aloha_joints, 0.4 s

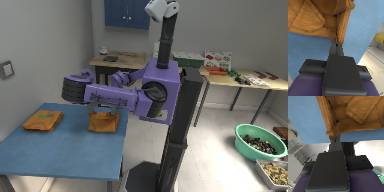R joints 54 18 109 128 -75 -129 136, 301 46 947, 8 22 -97, 14 -97 -21, 2. L joints 104 22 70 99 -41 -105 -66, 436 68 946, -14 19 -97, -14 97 21, 4. Torso joints 764. Base. Camera 52 788 1507, 9 -87 -49, -98 -15 9
[1.816, 0.381, 1.220, 1.724, -0.722, -1.832, -1.143, 0.04, 0.946, 0.312, 1.906, 2.236, -1.302, -2.253, 2.370, 0.02, 0.764, 0.000, 0.000, 0.000]

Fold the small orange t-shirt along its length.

[1.825, 0.414, 1.209, 1.750, -0.725, -1.824, -1.135, 0.06, 0.950, 0.290, 1.899, 2.217, -1.303, -2.250, 2.350, 0.00, 0.764, 0.000, 0.000, -0.030]
